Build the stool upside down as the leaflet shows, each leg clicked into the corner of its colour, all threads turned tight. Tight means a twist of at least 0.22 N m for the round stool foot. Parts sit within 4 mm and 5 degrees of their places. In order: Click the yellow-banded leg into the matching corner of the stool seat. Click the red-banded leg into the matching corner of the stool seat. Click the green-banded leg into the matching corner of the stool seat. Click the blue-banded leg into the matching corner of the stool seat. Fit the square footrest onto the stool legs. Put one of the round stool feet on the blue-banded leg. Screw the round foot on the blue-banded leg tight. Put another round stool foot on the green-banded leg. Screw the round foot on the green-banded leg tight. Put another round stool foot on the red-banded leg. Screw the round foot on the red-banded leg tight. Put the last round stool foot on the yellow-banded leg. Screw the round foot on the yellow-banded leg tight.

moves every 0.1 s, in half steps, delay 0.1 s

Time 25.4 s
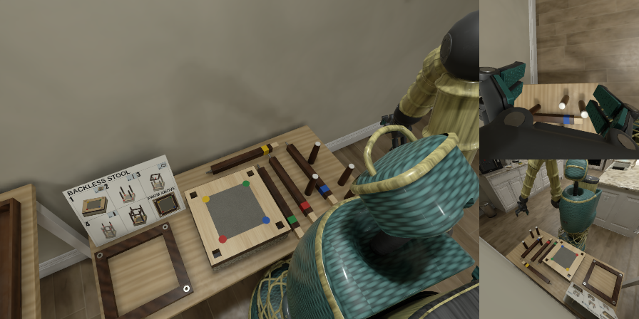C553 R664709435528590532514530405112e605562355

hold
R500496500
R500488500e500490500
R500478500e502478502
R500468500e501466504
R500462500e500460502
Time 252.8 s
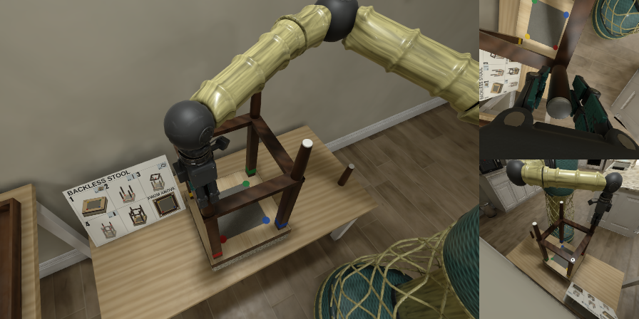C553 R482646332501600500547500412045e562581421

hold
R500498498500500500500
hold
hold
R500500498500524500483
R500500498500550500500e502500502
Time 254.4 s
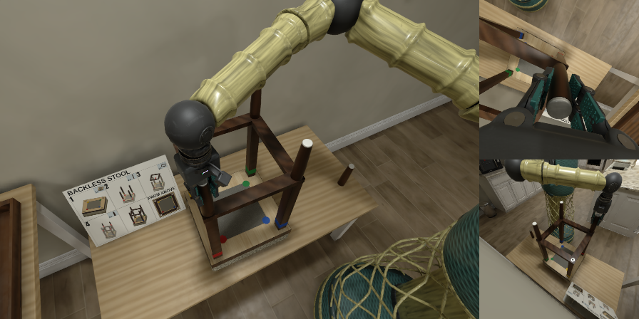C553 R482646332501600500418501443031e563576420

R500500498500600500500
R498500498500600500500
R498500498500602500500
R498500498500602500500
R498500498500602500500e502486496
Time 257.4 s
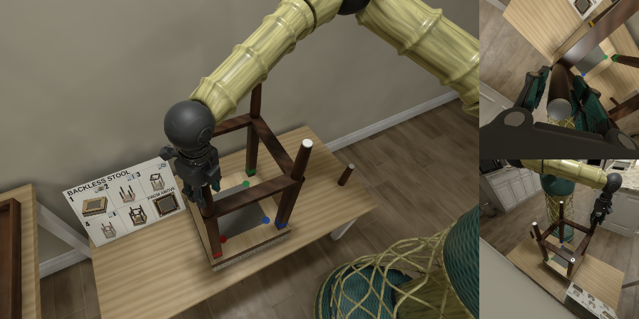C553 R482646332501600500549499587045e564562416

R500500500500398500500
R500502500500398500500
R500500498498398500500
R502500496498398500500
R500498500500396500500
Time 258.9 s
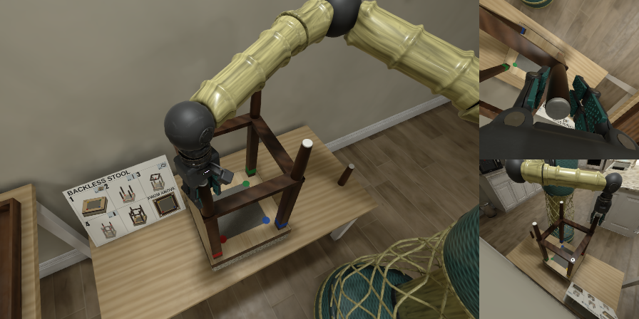C553 R482646332501600500432501427045e562578421

R500500498500398500500
R500500498500398500500
R502500500500398500500e500516504
R502500500500398500500
R500500498500402500500
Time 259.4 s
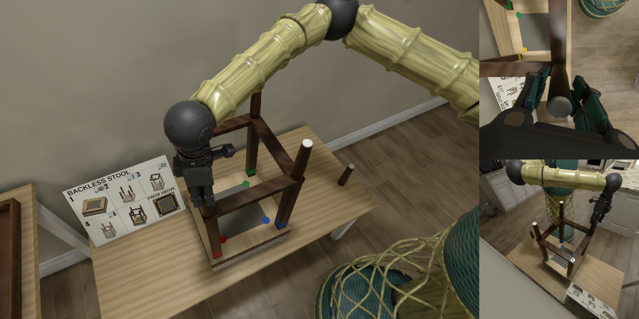C553 R482646332501600500522499402045e562581421

R500500498500436500500
R500500498500474500500
hold
hold
R500500498500524500482
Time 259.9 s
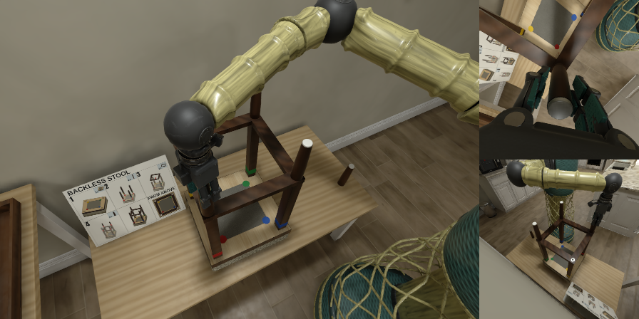C553 R482646332501600500565499424045e562582421

R500500498500550500500
R500498498500576500500e502494500
R500498500500594500500
R500498500502602500500
R500498498502602500500e500490498
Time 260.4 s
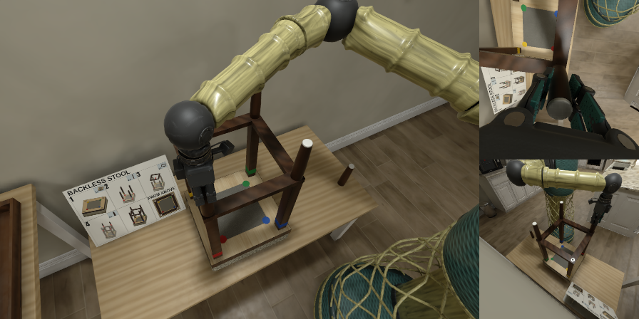C553 R482646332501600499518499402031e562581421

R500498498500602500500
R500498500500604500500
R500498498500604500500
R500498498502602500500e502488498
R500498498502602500500
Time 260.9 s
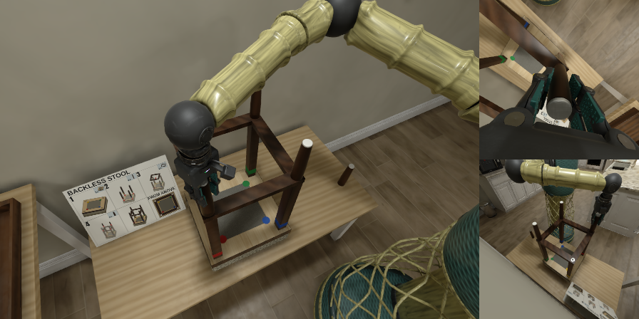C553 R482646332501600499429501430031e563577421

R500498498500602500500
R500498498500602500500
R498498498500602500500
R498498498500604500500e500488496
R498498498500604500500
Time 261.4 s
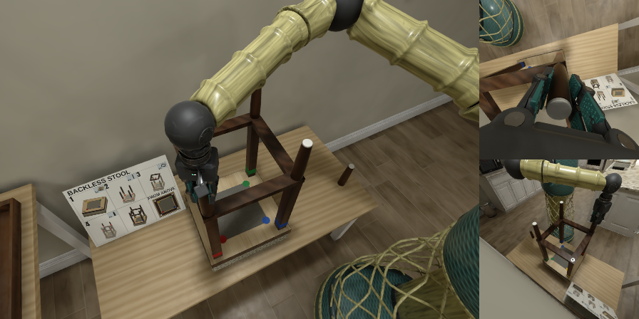C553 R482646332501600500402501518031e563573420

R498498498500604500500
R498498498502602500500
R498498498502604500500e501484494
R498498498502602502500
R498498498500602502500
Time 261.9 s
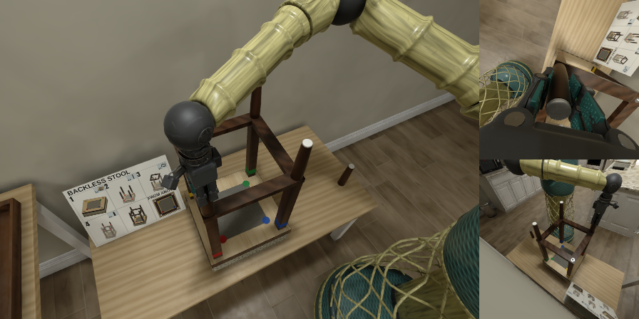C553 R482646332502600500460501591031e563569418

R498498498500602500500
R498498498502604500500
R498498498502604500500e503478492
R500498498502602500500
R500498498500602500500
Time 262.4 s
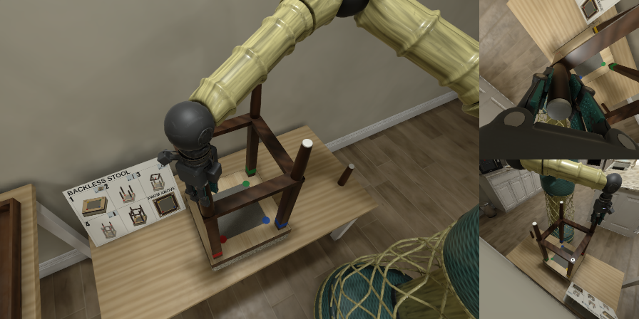C553 R482646332501600500552499585031e564563416

R498498498500604500500
R498498498502604500500e501478488
R498498498502602500500
R498498498500604500500
R498498498500606500514
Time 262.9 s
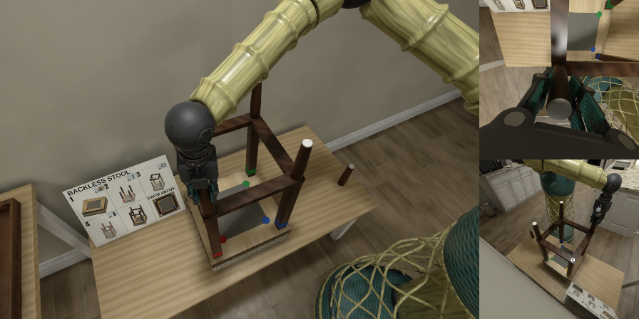C553 R482646332501600500600499506031e565557414

hold
R500498498502492500500
R500500500500440500500
R500500502500412500500
R502502500500400500500e498532518
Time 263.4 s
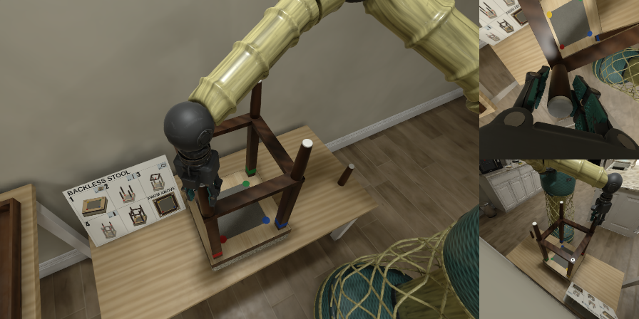C553 R482646332501600500596499473045e565554412

R502500498500396500500
R500500498498398500500
R500500500500398500500
R500500500500398500500
R500500498500396500500e497528512
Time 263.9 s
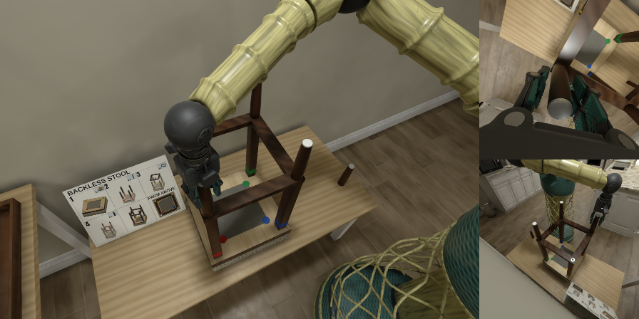C553 R482646332501600500573499568045e564561416

R500500498500396500500
R500500500498398500500
R500500500498398500500
R500500500500398500500
R502500498500398500500
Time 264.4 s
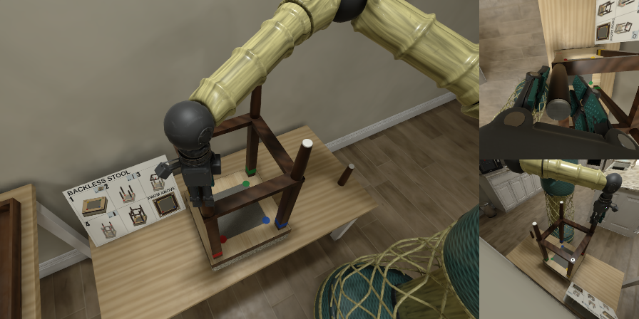C553 R482646332501600500485501599045e563567418

R500498498500396500500e499524508
R500500500500396500500
R500500500500396500500
R500498498498398500500
R500500498498398500500
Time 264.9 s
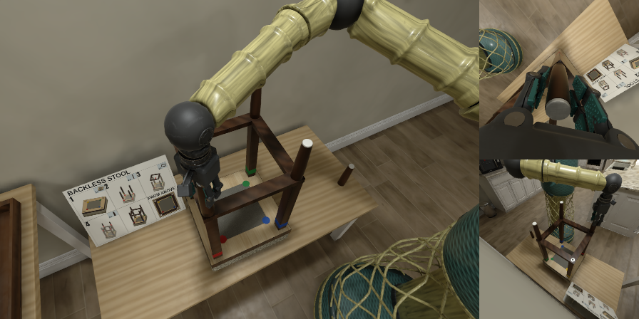C553 R482646332501600500410501543045e563573419

R500502500500398500500
R500500500500398500500e498520504
R500498498500398500500
R502500500500398500500
R502500500500398500500
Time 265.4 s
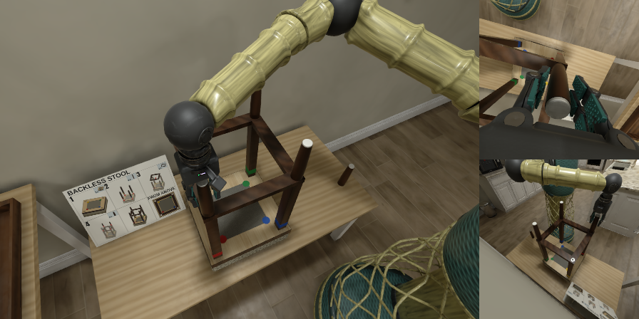C553 R482646332501600500413501451045e562577420

R500500498500396500500
R500500498500398500500e500516504
R500500498500398500500
R500500500500396500500
R500500500500398500500
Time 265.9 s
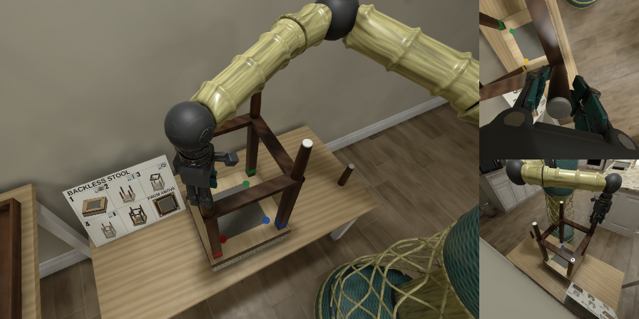C553 R482646332501600500491500400045e562580421

R500498498500398500500e500516504
R500498498500412500500
R500500498500452500500
R500500498500486500500
hold
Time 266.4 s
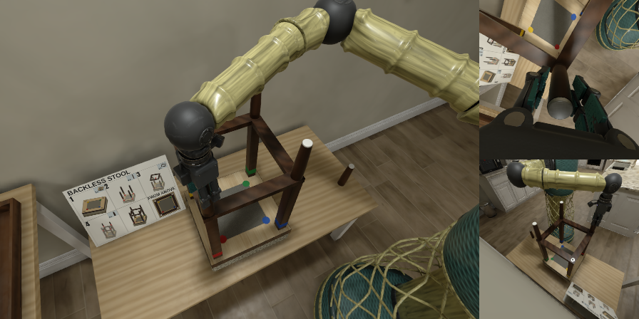C553 R482646332501600500564499423045e562583422

hold
R502500500500524500482
R502500500500550500500
R500500500500574500500
R500500500500594500500
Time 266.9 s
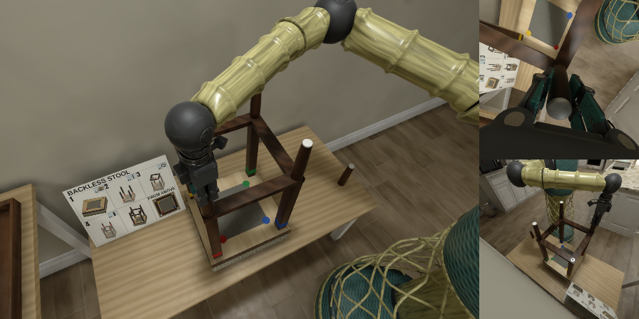C553 R482646332501600500550499413031e562582422

R500500498500602500500e500492498
R500500498500602500500
R500500498500604500500
R500500498500602500500
R500500498500602500500e500492498
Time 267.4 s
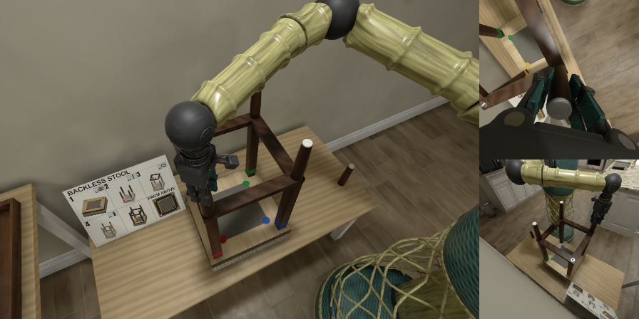C553 R482646332501600500461500408031e562579421

R500500498502604500500
R500500498500604500500
R498500498500602500500
R498500498500602500500
R498500498500604500500e500488496
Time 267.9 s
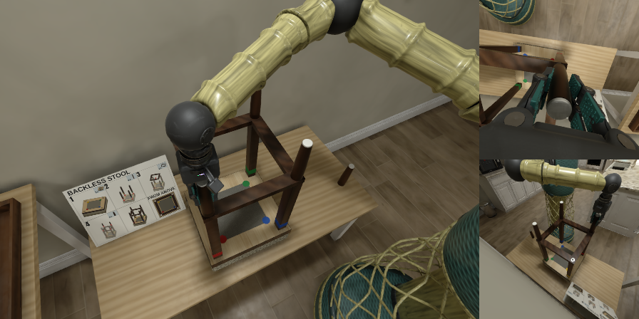C553 R482646332501600500402501479031e563575420

R498500498500602500500
R498500498500604500500
R498500498500604500500
R498500498500604500500e500488496
R498500498500602500500
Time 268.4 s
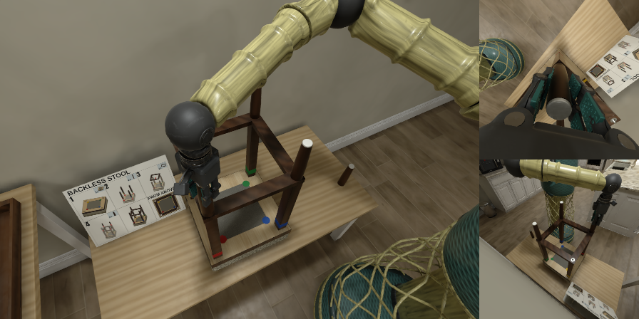C553 R482646332501600500428501569031e563571419

R498500498500602500500
R498500498500602500500
R498500498502602500500
R498500498502602500500
R498498498502604500500e503482494
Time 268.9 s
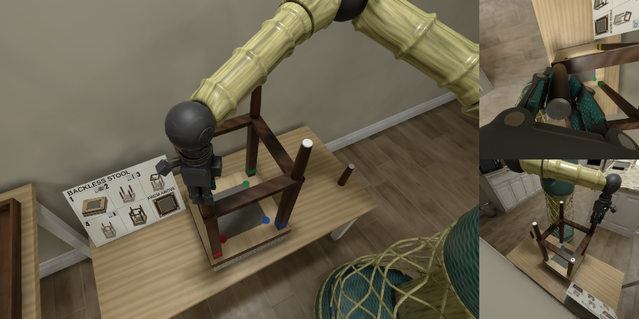C553 R482647332501600500516500599031e564566417

R498498498500604500500
R498498498500604500500
R498498498502602500500
R498498498502602500500
R498498498502602500500
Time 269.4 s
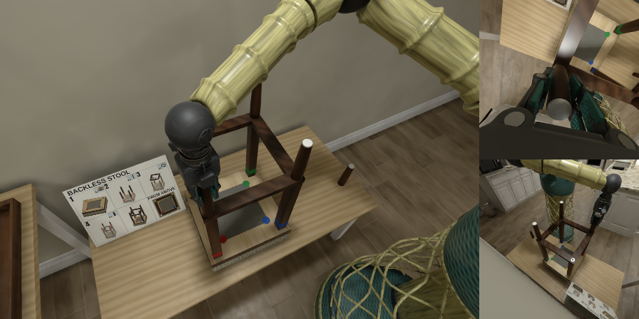C553 R482647332501600499586499551031e564560415

R498498498500602500500e503476488
R498498498500602500514
R498498498500562500500
R500500498500498500500
R502502500500444500500
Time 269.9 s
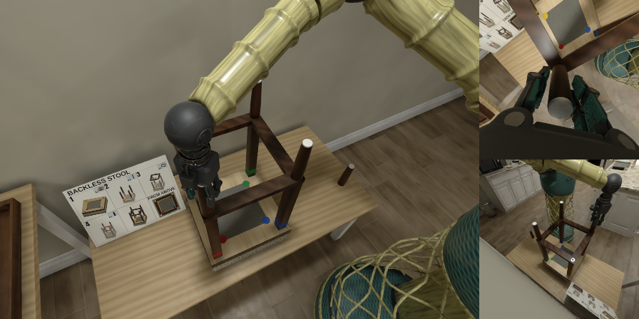C553 R482646332501600500592499460045e565553412

R500500500500414500500e498528516
R500500500500402500500
R500500500500400500500
R500500498500398500500
R500498498500396500500
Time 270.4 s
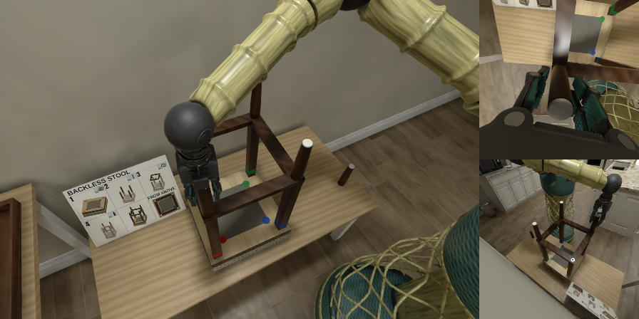C553 R482647332501600500594499533045e564559415

R500500500498398500500
R500500500498398500500e498530514
R500500500500398500500
R502500498500398500500
R500498498500398502500
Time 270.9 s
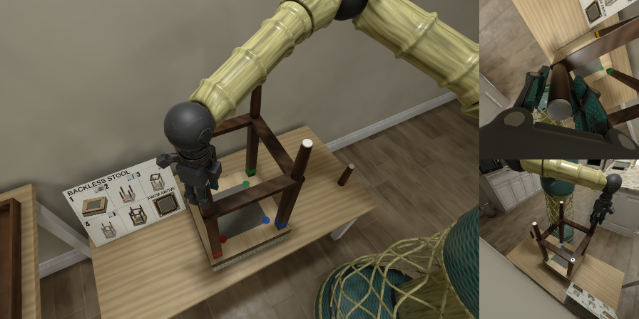C553 R482647332502600500526500597045e563566417

R500500500500398500500
R502500500500398500500e497524508
R500500498498396500500
R500500500498398500500
R500500500500398500500
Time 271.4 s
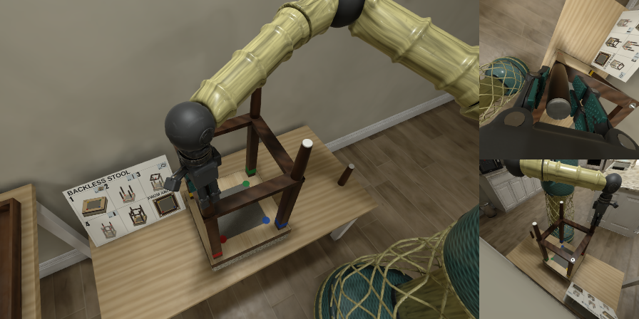C553 R482646332501600500435501576045e563571419

R500498498500396500500
R500500498500398500500e498520504
R500502500500400500500
R502500500500428500500
R500498500500468500500
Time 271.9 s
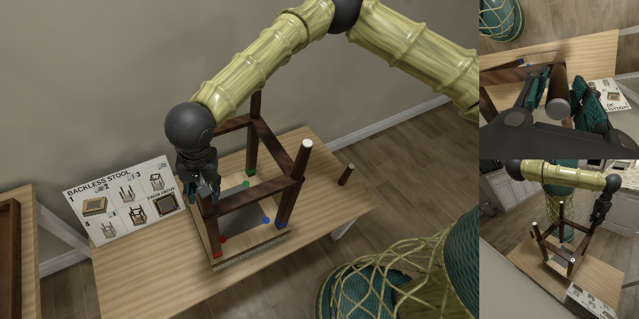C553 R482647332501600500400501491045e563576420

hold
R500500498
R500500498500502500481
R500500500500518500500
R502500500500540500500
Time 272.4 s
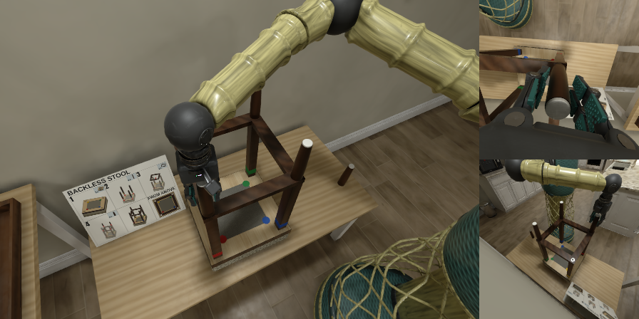C553 R482647332501600500403501477045e563576420

R498500498500564500500
R498500498500584500500e500488496
R500500498502594500495
R500500498502598500500
R500500498500598500500e502488498
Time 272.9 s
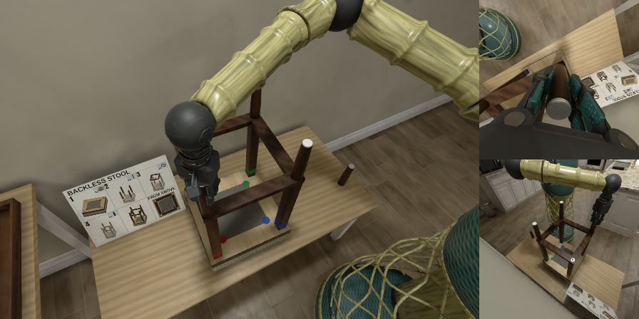C553 R482647332501600499405502530031e563573420

R498500498500596500500
R498500498500596500500
R498500498502598500500
R500500498502596500500e502486496
R500500498502596502500
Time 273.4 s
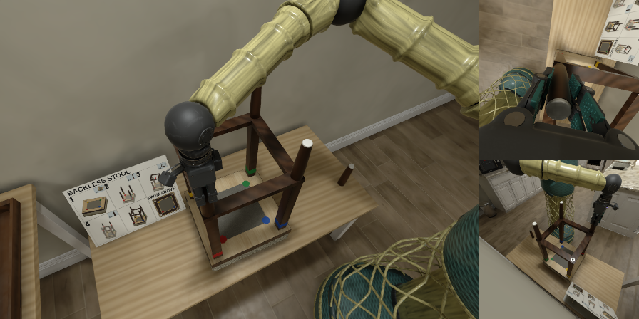C553 R482647332502600499474501597031e563569418

R500500498502596500500
R498500498500596500492
R498498498500596500500
R498498498502596500504e501482492
R498498498502586500500
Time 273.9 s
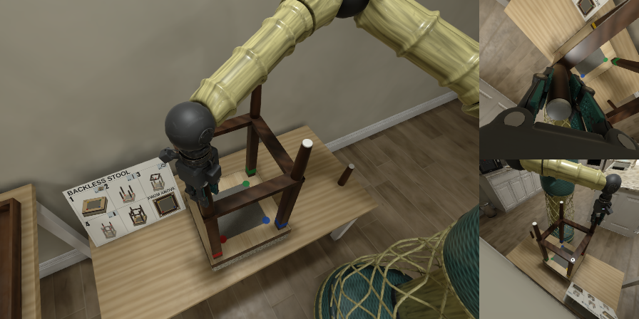C553 R482647332501600499560500580030e564563417

R498500498500568500500
R498500498500552500500
R498500498500538500500
R498500498500522500500
hold
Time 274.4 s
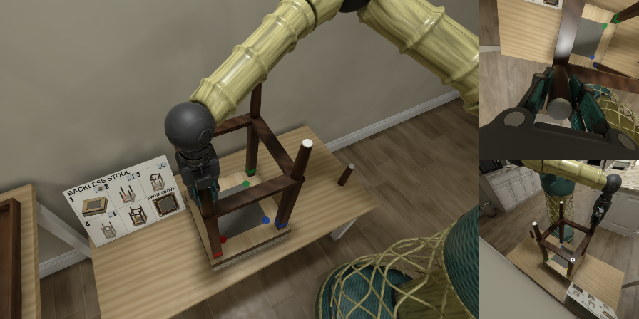C553 R482647332502600500594499534031e564560415

hold
R498500498500502502533
hold
hold
hold
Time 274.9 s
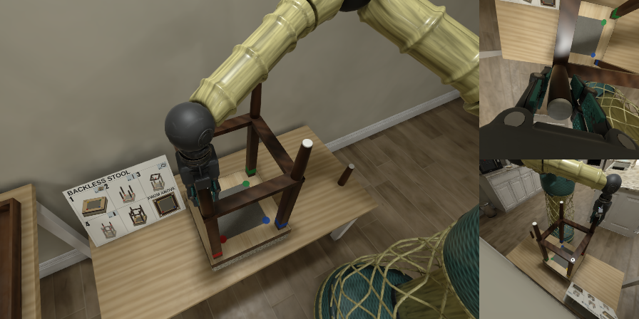C553 R482647332501600500595499530047e564560415

R502498500
R502480500
R500458498
R500438498
R502430498500498498500
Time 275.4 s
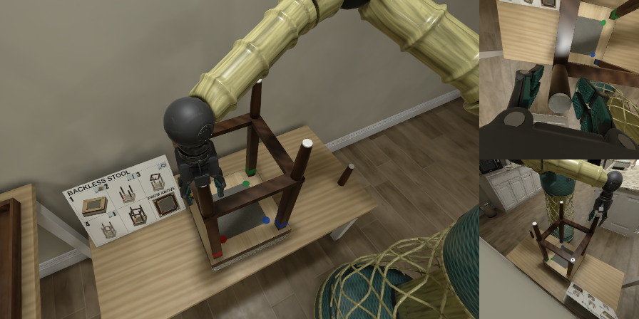C553 R482644332501600499595499530064e565558415

R508428503500496498500
R517432506500492498500
R537450513499482496500e527490527
R556470521497470496500e533504544
R567488526497464496500e540510553
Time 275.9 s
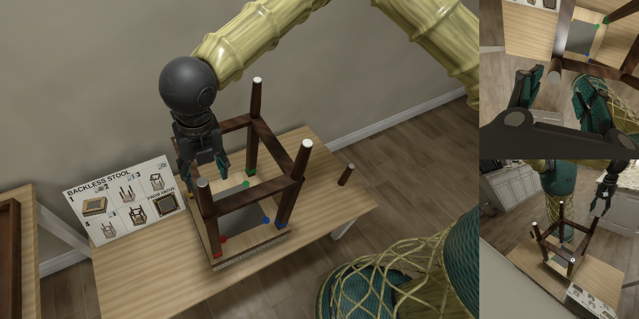C553 R486625334502600499593498537064e570551417

R571492527495462495500
R573496525495462493500
R573496525497462494503
R571496525497464494500
R571494527497462494500
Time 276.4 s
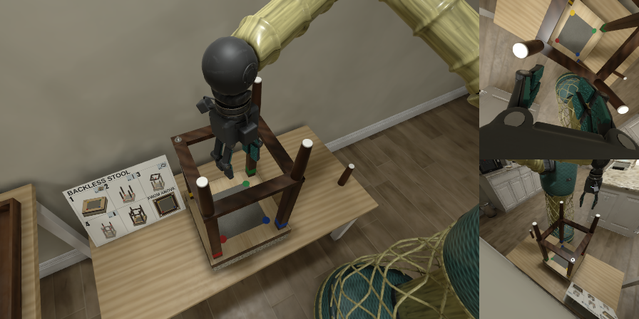C553 R505623341507600497575497566064e582554431

R571496527497462494500
R573496527495462493500e543522546
R573496525495464493500e541524543
R571496525497464494500e542520539
R571496527497462494500
